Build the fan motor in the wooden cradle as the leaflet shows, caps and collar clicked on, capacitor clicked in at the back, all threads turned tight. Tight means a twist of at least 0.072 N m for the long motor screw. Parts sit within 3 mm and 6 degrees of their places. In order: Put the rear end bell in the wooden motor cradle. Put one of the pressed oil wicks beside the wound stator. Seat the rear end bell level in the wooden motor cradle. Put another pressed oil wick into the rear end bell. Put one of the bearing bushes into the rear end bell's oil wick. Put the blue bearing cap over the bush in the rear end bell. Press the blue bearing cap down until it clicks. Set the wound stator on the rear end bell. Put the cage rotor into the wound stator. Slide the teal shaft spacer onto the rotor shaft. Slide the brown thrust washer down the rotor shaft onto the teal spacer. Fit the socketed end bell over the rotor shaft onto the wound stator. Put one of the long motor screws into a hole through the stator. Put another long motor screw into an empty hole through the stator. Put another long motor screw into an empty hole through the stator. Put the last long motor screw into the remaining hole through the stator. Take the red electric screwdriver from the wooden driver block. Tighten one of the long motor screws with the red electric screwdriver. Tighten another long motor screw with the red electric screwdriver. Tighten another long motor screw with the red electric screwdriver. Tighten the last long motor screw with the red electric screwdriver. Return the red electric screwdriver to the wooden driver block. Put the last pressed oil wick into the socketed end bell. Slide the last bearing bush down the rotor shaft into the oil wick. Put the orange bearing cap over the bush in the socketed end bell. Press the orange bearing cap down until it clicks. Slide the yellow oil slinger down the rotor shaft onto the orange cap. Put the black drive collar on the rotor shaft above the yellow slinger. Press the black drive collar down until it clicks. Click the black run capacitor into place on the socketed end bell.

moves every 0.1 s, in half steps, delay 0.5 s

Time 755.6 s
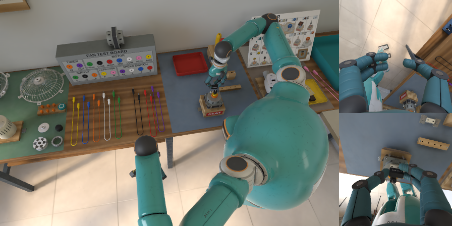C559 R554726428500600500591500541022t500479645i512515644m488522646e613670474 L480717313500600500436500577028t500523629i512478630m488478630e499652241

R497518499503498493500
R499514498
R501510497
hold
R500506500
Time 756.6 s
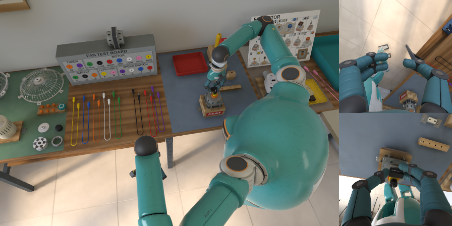C559 R554730427504600502590495543022t500479645i512515644m488522646e608673474 L480717313500600500436500577028t500523629i512478630m488478630e499652241

R500504500t500526488i500485494m500475490
R503508501m500473490
R503514501t500524489i500494498m500471489
R503518501t500522490m500470488
R503522501t500521491m500468487
R504524502
R502522503t500523489m500471490
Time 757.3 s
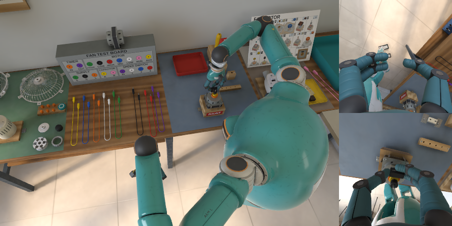C559 R554730427504600502590495543015t500482644i512505641m488523646e608673474 L480717313500600500436500577028t500523629i512478630m488478630e499652241

hold
R504518502
hold
hold
R504508502
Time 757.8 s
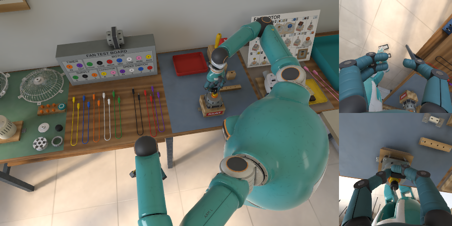C559 R554732427504600502590495543010t500485643i512499639m488525647e608674474 L480717312500600500436500577028t500523629i512478630m488478630e499652241

R503502501t500517492m500478494e502492499
R501502502t500506498m500492499
Rt500499500i500501500m500501500
R503502501t500498500i500502501m500502500
Rt500497500i500504501m500503500
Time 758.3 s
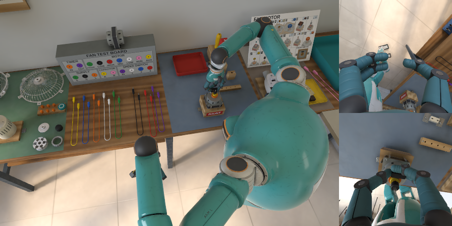C559 R553732427504600502590495543010t500485643i512499639m488526646e608674474 L480717312500600500436500577028t500523629i512478630m488478630e499652241

R501502502t500497500i500505501m500504500
Rt500492501i500518505m500504500
Rt500490502i500520506m500501500
Rt500493502i500519506m500497500
Rt500497501i500512503m500496500
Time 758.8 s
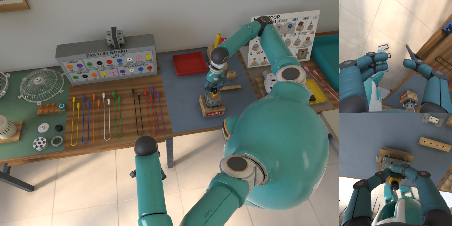C559 R554732427505600502590495543015t500482643i512500639m488528647e608673474 L480717313500600500436500577028t500523629i512478630m488478630e499652241

hold
Ri500504501
hold
hold
R500488500i500501500
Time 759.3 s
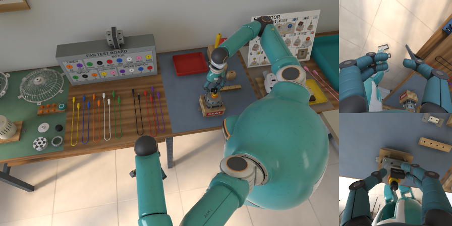C559 R554732427504600502590495543036t500472645i512521646m488529647e608673474 L480716313500600500436500577028t500523629i512478630m488478630e499652241

R500470500
R500448500
R504434502499504498500
R521444508498526501500
R542468514499550503500
R554486518499562503500
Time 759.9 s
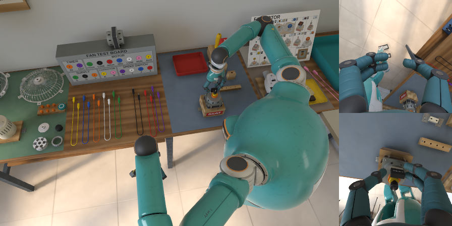C559 R554731427504600502590495543038t500472645i512527647m488527647e608673474 L480717313500600500436500577028t500523629i512478630m488478630e499652241

R557496519499564503500
R554500518499562503500
R551498518499558503500
R540498515498544501500
R528500511498526501500
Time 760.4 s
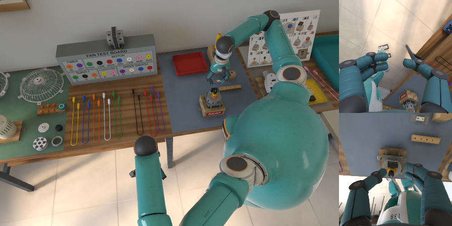C559 R558718428503600501597497525038t500472645i512527647m488527647e615665474 L480717313500600500436500577028t500523629i512478630m488478630e499652241

R515500505500512500500
hold
hold
hold
hold
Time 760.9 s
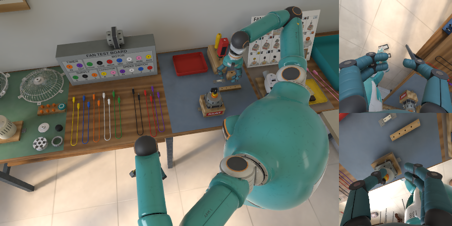C559 R572717433500600500596500473038t500472645i512527647m488527647e636660471 L480717313500600501436500577028t500523629i512478630m488478630e499652241

hold
hold
hold
hold
hold
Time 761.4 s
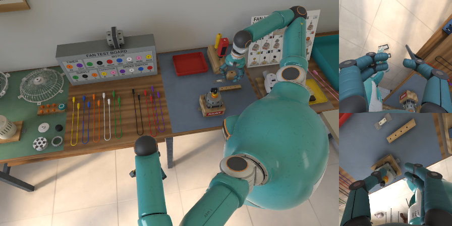C559 R574717434500600500595500468038t500472645i512527647m488527647e638659470 L480717313500600500436500577028t500523629i512478630m488478630e499652241

hold
hold
hold
hold
hold
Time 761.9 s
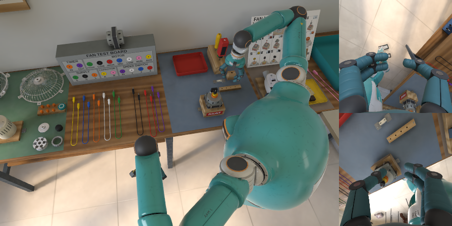C559 R574717434500600500595500468038t500472645i512527647m488527647e638659470 L480717313500600500436500577028t500523629i512478630m488478630e499652241

done
